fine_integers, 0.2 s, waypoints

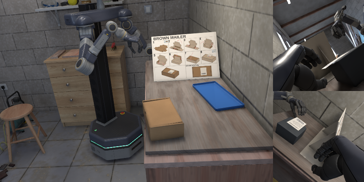R 423 -80 1020, 3 20 -98, 65 74 17, 15, tips 15 32 124, 21 62 126, 4 62 125, -13 63 122, -28 65 109. L 494 275 917, 16 -85 -50, -10 49 -87, 39, tips 15 -20 125, 21 -74 125, 4 -74 125, -13 -74 122, -28 -77 109. Base. Camera 1397 -1197 1390, -61 68 -41, 76 64 -9
42257,-8045,102024,-10712,-28929,-3125,1526,1479,3154,12420,2093,6182,12555,426,6178,12513,-1282,6284,12188,-2771,6467,10931,49408,27459,91700,-2515,26285,-15238,3924,1458,-1975,12460,2085,-7374,12518,397,-7424,12519,-1257,-7441,12156,-2759,-7668,10915,0,0,0

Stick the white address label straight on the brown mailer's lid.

42210,-8036,102049,-10713,-28933,-3125,1548,1488,3124,12427,2092,6202,12561,428,6196,12521,-1284,6278,12190,-2764,6512,10940,49353,27546,91714,-2599,26263,-15201,3964,1459,-1941,12392,2099,-7454,12528,400,-7441,12524,-1258,-7430,12154,-2747,-7721,10909,2,0,-1
